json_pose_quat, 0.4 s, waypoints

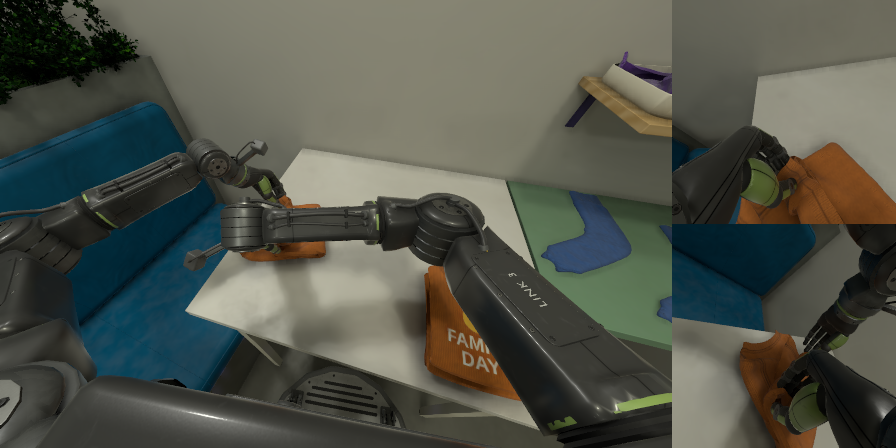R 398 212 48, 15 -21 -97, 81 59 0, 20, tips 15 29 124, 20 64 125, 4 64 125, -13 63 122, -28 64 109. L 541 241 52, -10 -45 -89, -98 -12 17, 19, tips 15 -30 125, 21 -64 125, 4 -64 125, -12 -62 121, -28 -65 109. Base. Head 9 49. Camera 100 15 495, 65 10 -75, 15 -99 0
{"right": {"position": [0.398, 0.212, 0.048], "rotation": [0.116, 0.450, 0.883, -0.058], "gripper": 0.020, "thumb": [0.015, 0.029, 0.124], "index": [0.020, 0.064, 0.125], "middle": [0.004, 0.064, 0.125], "ring": [-0.013, 0.063, 0.122], "little": [-0.028, 0.064, 0.109]}, "left": {"position": [0.541, 0.241, 0.052], "rotation": [0.211, 0.740, -0.630, 0.109], "gripper": 0.019, "thumb": [0.015, -0.030, 0.125], "index": [0.021, -0.064, 0.125], "middle": [0.004, -0.064, 0.125], "ring": [-0.012, -0.062, 0.121], "little": [-0.028, -0.065, 0.109]}, "base": [0.000, 0.000, 0.000], "head": [0.149, 0.851]}

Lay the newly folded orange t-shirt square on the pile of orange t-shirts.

{"right": {"position": [0.398, 0.213, 0.048], "rotation": [0.112, 0.450, 0.884, -0.054], "gripper": 0.017, "thumb": [0.015, 0.030, 0.124], "index": [0.021, 0.063, 0.125], "middle": [0.004, 0.063, 0.125], "little": [-0.027, 0.065, 0.109]}, "left": {"position": [0.540, 0.241, 0.051], "rotation": [0.208, 0.737, -0.633, 0.108], "gripper": 0.018, "index": [0.021, -0.063, 0.126], "middle": [0.004, -0.063, 0.125], "ring": [-0.012, -0.063, 0.121], "little": [-0.028, -0.065, 0.110]}, "head": [0.150, 0.851]}
